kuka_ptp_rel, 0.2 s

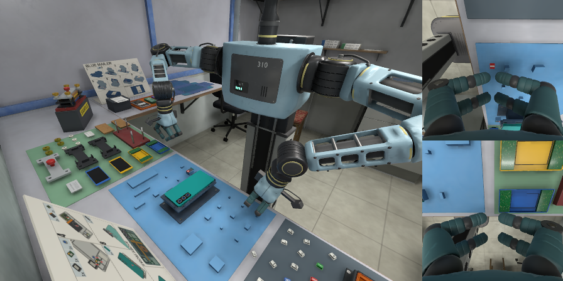R joints 102 83 -123 139 -105 75 -32, 310 -271 71, 0 1 -100, 0 -100 -1, 15, tips 19 -16 109, 19 16 109, -19 16 109, -19 -15 109. L joints 91 71 -123 132 -104 51 62, 317 183 21, -1 -29 -96, 100 0 -1, 6, tips 19 11 109, 19 -11 109, -19 -10 109, -19 10 109. Torso joints 713. Base. Camera 725 354 506, -64 -57 -52, -67 74 0

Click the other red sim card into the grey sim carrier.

L: PTP_REL {A1 -0.21, A2 -0.18, A3 -0.03, A4 -0.17, A5 -0.18, A6 -0.18, A7 0.09}
L: GRIP(5.8)
